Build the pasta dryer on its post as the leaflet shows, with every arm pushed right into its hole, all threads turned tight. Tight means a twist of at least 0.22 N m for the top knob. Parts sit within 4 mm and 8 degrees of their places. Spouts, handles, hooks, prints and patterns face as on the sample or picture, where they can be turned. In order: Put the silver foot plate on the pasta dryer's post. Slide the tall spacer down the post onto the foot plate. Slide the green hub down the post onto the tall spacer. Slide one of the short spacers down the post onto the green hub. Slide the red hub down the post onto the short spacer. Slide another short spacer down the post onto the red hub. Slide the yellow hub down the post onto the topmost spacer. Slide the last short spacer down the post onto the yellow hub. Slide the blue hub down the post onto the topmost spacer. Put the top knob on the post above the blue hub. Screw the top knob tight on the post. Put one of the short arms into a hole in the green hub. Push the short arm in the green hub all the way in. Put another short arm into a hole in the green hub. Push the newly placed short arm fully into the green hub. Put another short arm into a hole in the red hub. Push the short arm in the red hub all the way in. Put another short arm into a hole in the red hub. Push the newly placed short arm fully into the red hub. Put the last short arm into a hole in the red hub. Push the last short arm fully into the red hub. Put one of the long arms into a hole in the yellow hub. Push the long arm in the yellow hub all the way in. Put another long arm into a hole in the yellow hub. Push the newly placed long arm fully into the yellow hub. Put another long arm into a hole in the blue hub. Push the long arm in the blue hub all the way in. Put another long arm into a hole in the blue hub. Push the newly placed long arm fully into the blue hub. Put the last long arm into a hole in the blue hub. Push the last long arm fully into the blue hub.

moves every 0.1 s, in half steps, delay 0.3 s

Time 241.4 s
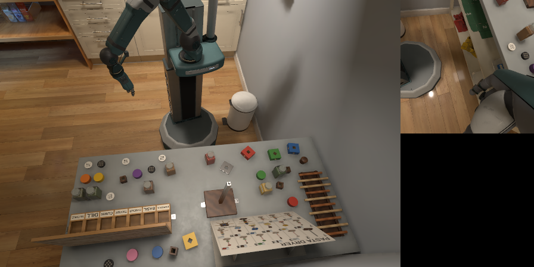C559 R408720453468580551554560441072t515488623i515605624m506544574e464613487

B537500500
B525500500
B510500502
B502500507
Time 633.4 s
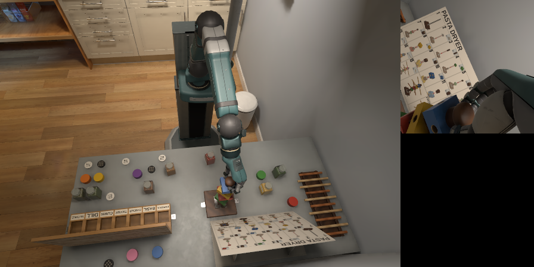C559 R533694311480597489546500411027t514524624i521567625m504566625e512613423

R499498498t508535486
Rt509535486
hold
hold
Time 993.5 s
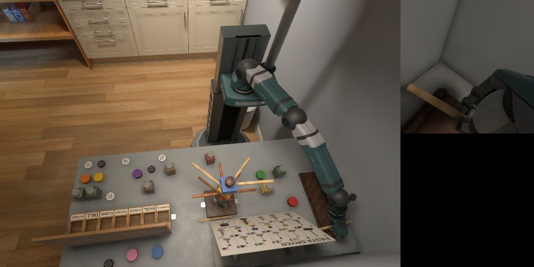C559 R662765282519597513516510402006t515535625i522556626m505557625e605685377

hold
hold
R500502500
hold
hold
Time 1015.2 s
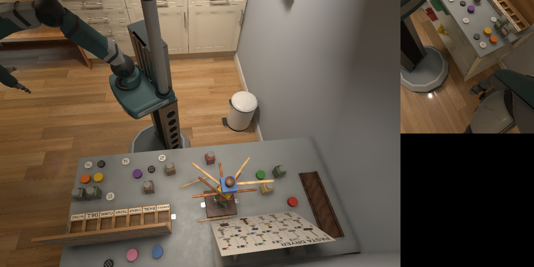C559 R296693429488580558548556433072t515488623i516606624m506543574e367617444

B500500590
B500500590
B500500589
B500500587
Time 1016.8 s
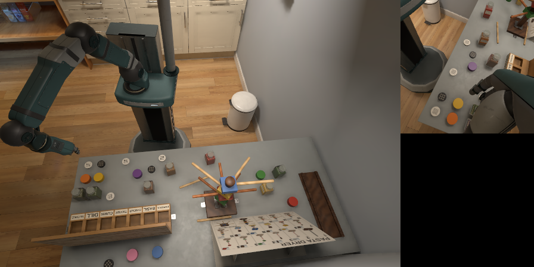C559 R372693343447580527583556496072t515488623i516606624m506543574e405617408

R498500501 B500500522
B500500515
R496498501
B506500502
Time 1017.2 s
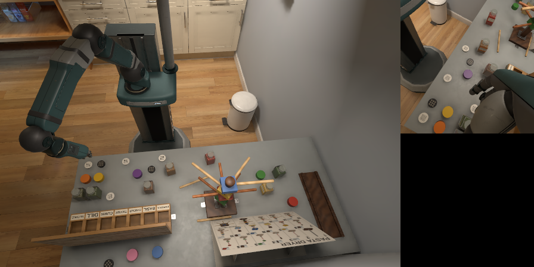C559 R384693339444580522583556505072t515488623i516606624m506543574e411617407

B519500499
B531500500
B533500500
B523500500
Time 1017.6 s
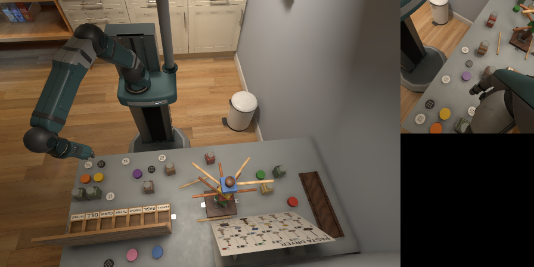C559 R386693338444580520583556506072t515488623i516606624m506543574e413617406

hold
hold
hold
hold
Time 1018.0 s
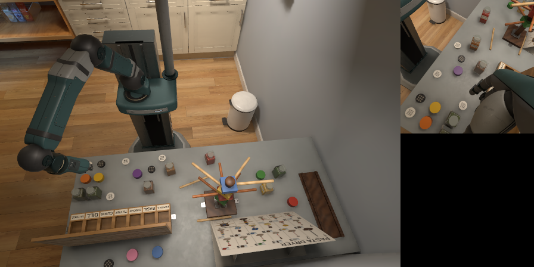C559 R387693325444580521583556506072t515488623i516606624m506543574e414617394

hold
hold
hold
hold
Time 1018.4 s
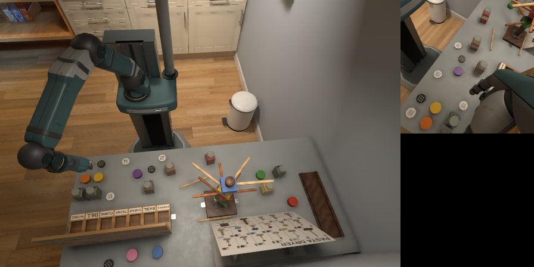C559 R387693326444580521583556506072t515488623i516606624m506543574e414617394

hold
R518514497497504503500t500512501i500484501
R538528494493510505500i500483500
R559544492490514508500t500513501i500485496
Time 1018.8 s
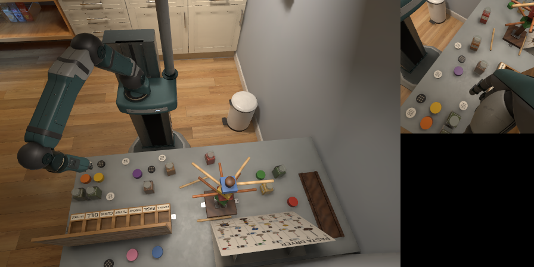C559 R387693326444580521583556506072t515488623i516606624m506543574e414617394

R569552490486516508500t500510496i500486483
R579562489483520506500t500511490i501489484
R585566487481522507500t500513483i501491488
R587568486481524505500t500509486i501491497
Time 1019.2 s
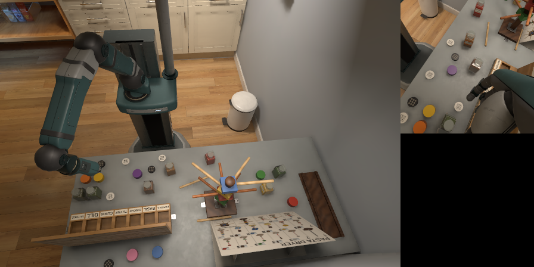C559 R396700325443579521581559497049t515501624i516587622m506543574e417616395

R587568486479524502500t501511491i501488500
R587568488480524499500t501510497i501489500
R589568487480524497500t501510499i501494500
R590568484481526495500t501509499
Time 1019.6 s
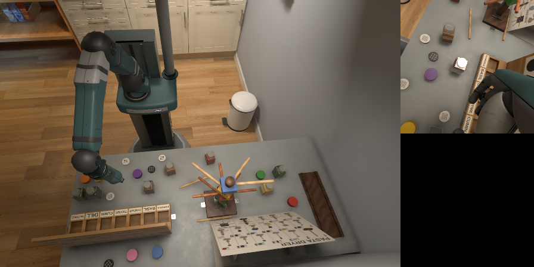C559 R413713322443580520576561477027t516516608i517572608m506543574e423616395

R590568484480526493500i500499500
R589568487482526492500t499496499i500497499
R591568486481526490500t500498499i501494498m500500498
R591568486482526488500t500502500i500500499m500500501
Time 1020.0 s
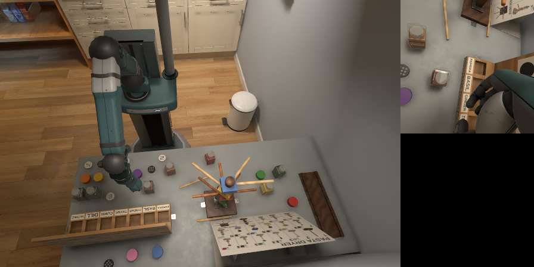C559 R429725320447583519572556458013t517526607i518564608m506543574e429617392

R591568486482526486500t501503500i500502500m500500501
R590568489483528483500t500504501
R591568493484528480500t500501499i500498499m500500499
R590568500483528479500t500501500i500500501m500501500
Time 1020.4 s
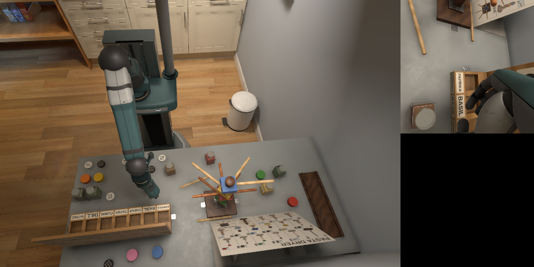C559 R450741316458589517565543437009t517528606i518562607m506543574e436622387

R588566511484528476500
R582562529485528473500m500500501
R577560545487526473500
R571556563491524471500
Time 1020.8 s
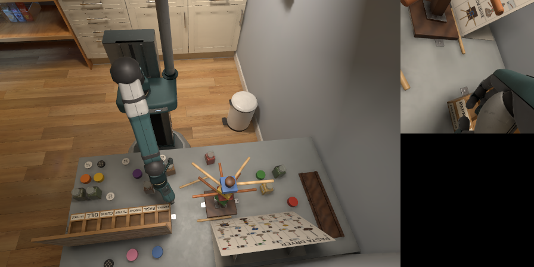C559 R468755315474595514556527422008t517530606i518563607m506544574e444628382

R565552574492522469500
R559546576493520471500
R552540574496516472500
R540530560498512477500
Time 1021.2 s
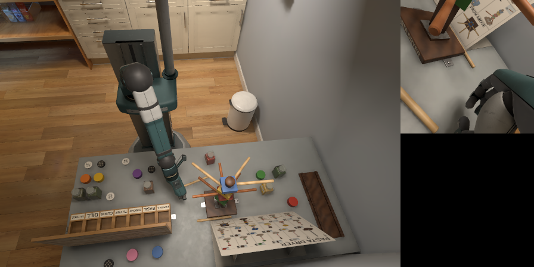C559 R484767325495599510544511411008t517530606i518563608m506543575e452633380

R528522540498508484500
R516512520
R507504508
hold
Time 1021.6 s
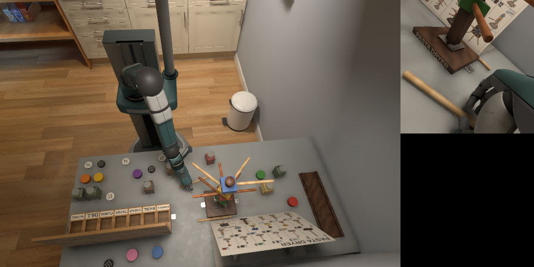C559 R494775338513599506535501406008t517530606i518563608m506543575e460637380

hold
hold
hold
hold
R502500499
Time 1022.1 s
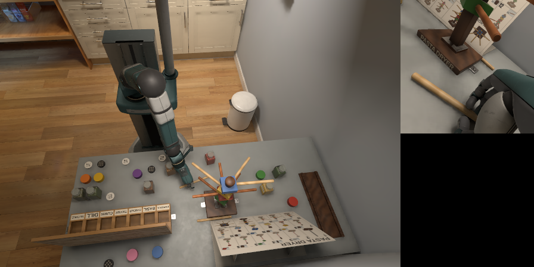C559 R495776339515599506535500406008t517530606i518563608m506543575e462639380

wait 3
R516498496500498500500
R531498492500496500500
R531508492500496500500
R521520494
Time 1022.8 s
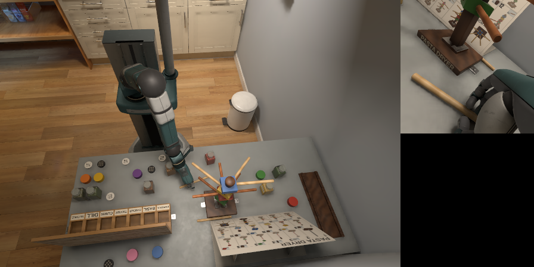C559 R496776339516599506535500406008t517530606i518563608m506543575e462639380

R509526496
R502524499500500500500
R500516500
hold
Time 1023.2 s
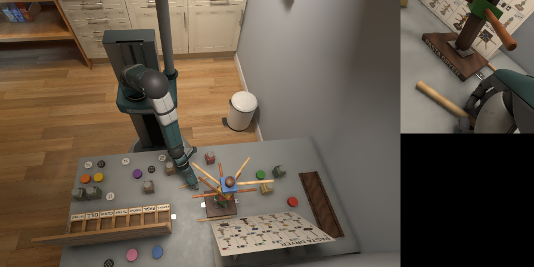C559 R501777338516599507537500407008t517530606i518563608m506543575e465641380

hold
Rt500505501i500495501
hold
Ri500495500
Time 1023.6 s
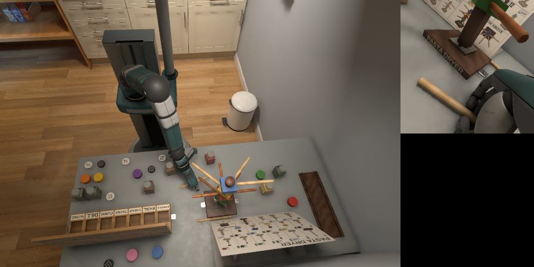C559 R501780338516599506537500407008t518530606i518563607m506543575e466644378

Ri501495500
Rt500498500i500499500
Rt500500499i500498499m500500499
Rt500502498i500497498m500500497
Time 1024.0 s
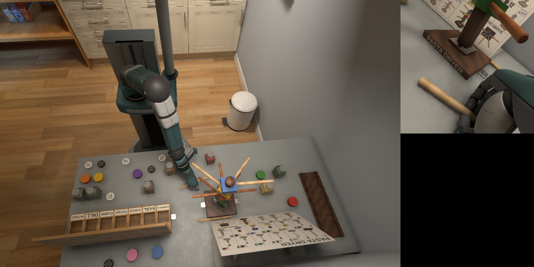C559 R501780338516599506537500407002t518534606i518559608m506543575e466644378

Rt501504498i501496498
Rm500500497
R499504503t500504499i501495499m500500497
Rm500500497
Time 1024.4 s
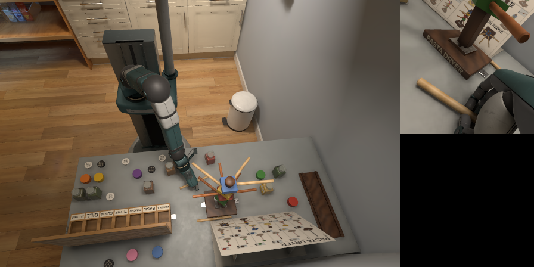C559 R501780337516599506537500407001t518534605i519557607m506543573e466644378

hold
Rt500504498m500500497
R499502503
R499494503
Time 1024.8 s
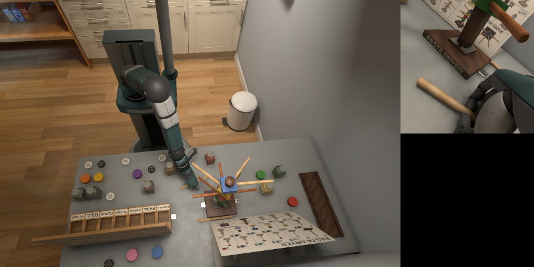C559 R501780337516599506537500407000t518535605i519557607m507544570e466644378

R499484503m500500497
R498474501t500503499
R497470499t500501500i500497499
R491470499500502500500m500501500
R487468499m500501501
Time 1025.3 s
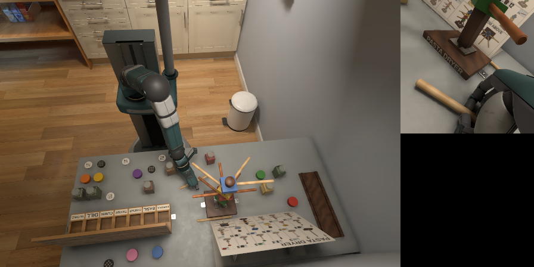C559 R501779338516599507537500407000t518535605i519557608m507544566e466643379

R479464495500504500500
R470462488500506500500m500500502
R464472473499508503500
R460486458500508504500
